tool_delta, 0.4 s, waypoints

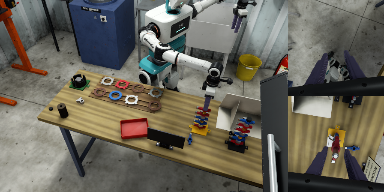R 360 961 904, 0 100 0, -32 0 -95, 47. L 686 848 1586, 0 100 0, 13 0 -99, 45. Base. Camera 1186, 0 70 71, 100 0 0

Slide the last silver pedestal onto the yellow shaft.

R430503457499500501500 L500500500 B500500501
